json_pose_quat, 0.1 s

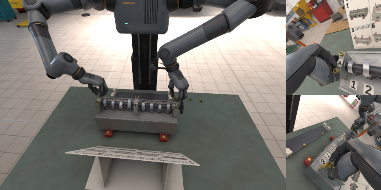R 388 -198 198, 1 0 -100, -17 99 0, 17, tips 17 29 124, 25 63 124, 6 63 124, -13 42 60. L 390 194 198, 0 0 -100, -72 -69 0, 19, tips 17 -30 123, 25 -66 124, 6 -64 125, -13 -40 64. Base. Camera 912 87 704, -72 -8 -69, -9 100 -2
{"right": {"position": [0.388, -0.198, 0.198], "rotation": [0.007, -0.083, 0.997, 0.001], "gripper": 0.017, "thumb": [0.017, 0.029, 0.124], "index": [0.025, 0.063, 0.124], "middle": [0.006, 0.063, 0.124], "ring": [-0.013, 0.042, 0.060]}, "left": {"position": [0.390, 0.194, 0.198], "rotation": [0.001, 0.920, -0.393, 0.000], "gripper": 0.019, "thumb": [0.017, -0.030, 0.123], "index": [0.025, -0.066, 0.124], "middle": [0.006, -0.064, 0.125], "ring": [-0.013, -0.040, 0.064]}, "base": [0.000, 0.000, 0.000]}

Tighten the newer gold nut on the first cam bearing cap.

{"right": {"position": [0.390, -0.199, 0.198], "rotation": [0.004, -0.310, 0.951, -0.001], "gripper": 0.018, "middle": [0.006, 0.064, 0.124], "ring": [-0.013, 0.041, 0.065]}, "left": {"position": [0.392, 0.194, 0.198], "rotation": [0.000, 0.986, -0.167, -0.002], "index": [0.025, -0.064, 0.124], "ring": [-0.013, -0.040, 0.066]}}
